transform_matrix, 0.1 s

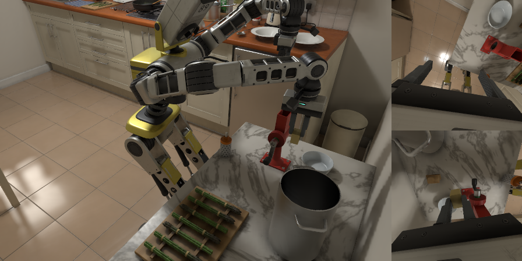R 557 -178 1024, 1 0 -100, -100 5 -1, 23. L 445 106 1104, 0 0 -100, 0 -100 0, 110. Base. Camera 586 -954 1539, -35 73 -58, 91 42 -1
right matrix: -0.046 -0.999 0.006 0.557 -0.999 0.046 -0.002 -0.178 0.001 -0.006 -1.000 1.024; gripper: 0.023
left matrix: 1.000 0.000 0.000 0.445 0.000 -1.000 0.000 0.106 0.000 0.000 -1.000 1.104; gripper: 0.110
base: 0.000 0.000 0.000

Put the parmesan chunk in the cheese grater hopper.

right matrix: -0.106 -0.994 0.006 0.541 -0.994 0.106 -0.002 -0.153 0.002 -0.007 -1.000 1.070; gripper: 0.020
